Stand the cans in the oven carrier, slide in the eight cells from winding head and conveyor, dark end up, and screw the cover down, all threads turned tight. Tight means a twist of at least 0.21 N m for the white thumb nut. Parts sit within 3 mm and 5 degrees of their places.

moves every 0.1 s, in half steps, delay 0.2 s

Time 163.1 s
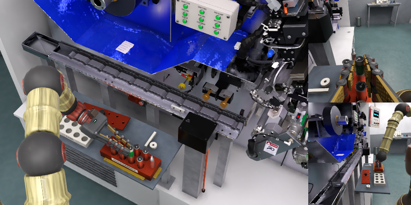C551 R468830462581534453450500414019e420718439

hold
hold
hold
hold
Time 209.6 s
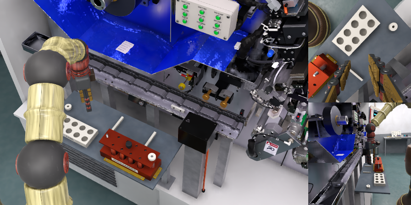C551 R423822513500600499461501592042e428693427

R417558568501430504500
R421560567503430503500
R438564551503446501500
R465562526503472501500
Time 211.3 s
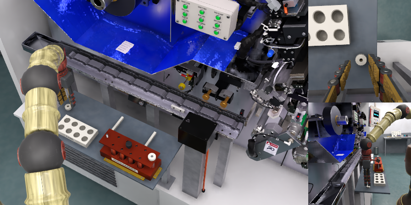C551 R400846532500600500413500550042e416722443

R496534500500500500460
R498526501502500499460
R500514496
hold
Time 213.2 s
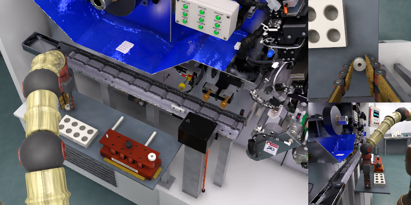C551 R400852532499600500413500550027e416725444

R524394474
R537398462
R553416448
R569446433
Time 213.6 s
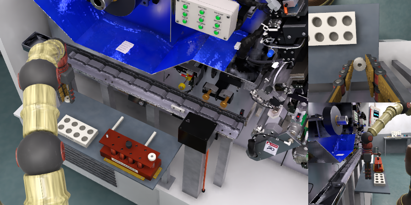C551 R405831527499600501414499550027e420707436

R580474422
R582492417
R582494417
R584496417
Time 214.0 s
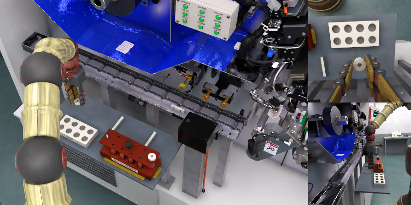C551 R422824512499600501413498550027e428692426

R584496417
R584496417
R578496419
R564500433
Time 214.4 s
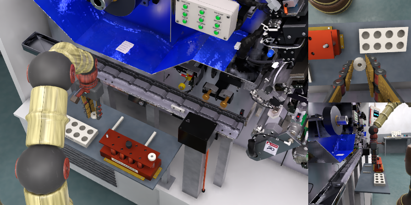C551 R440824494499600501413499550027e437683416

R548504452
R524504474
R507500491
hold
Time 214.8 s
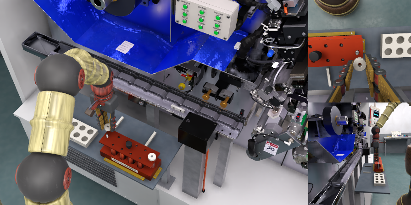C551 R451825483499600500413499550027e442680411

hold
hold
R500496494
R496496491
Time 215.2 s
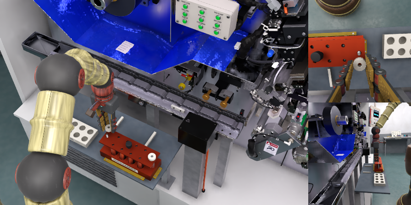C551 R451825484499600500413500550027e442680411

R493496488
R493498488
R495498487
R496498489
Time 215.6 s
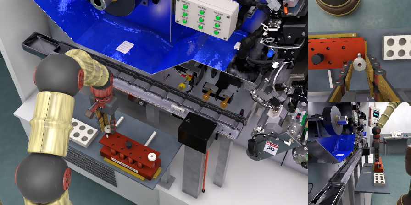C551 R450825482499600500413500550027e442679410

R496498489
R496498489
R496502491
R497504493
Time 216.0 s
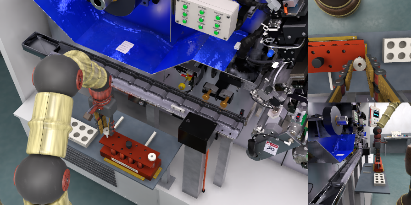C551 R449825480499600500413500550027e441679409

R498508494
R499508496
R499506498
R499508496
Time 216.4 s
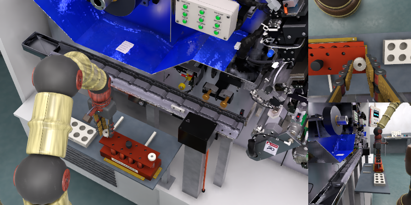C551 R448827480499600500413500550027e441680410

R499508496
R499506496
hold
R499496496
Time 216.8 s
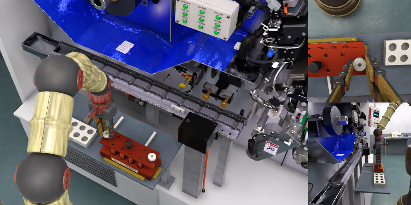C551 R448830479500600500414500550027e441681411

hold
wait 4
R499498496500546500500
R499498496500592500500
R499498496500610500500
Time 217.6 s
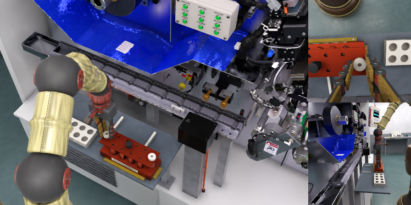C551 R448830479500600500421500561027e441681411

R497498497500612500500
R497498497499612498500
R497498497499612498500
R496498500500612500500
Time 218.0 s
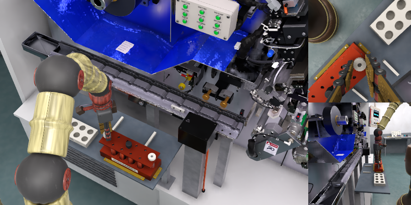C551 R448830479500600500491500600027e441681411

R496498500500612500500
R496498500500612500500
R496498501500612500500
R496498501500612500500
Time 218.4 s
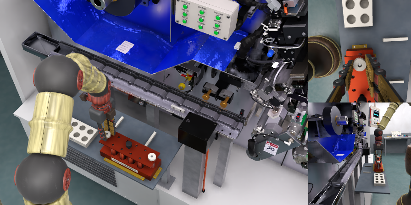C551 R448830479500600500568500573027e441681411

R496498501502604499510
R498498501502566499507
hold
hold
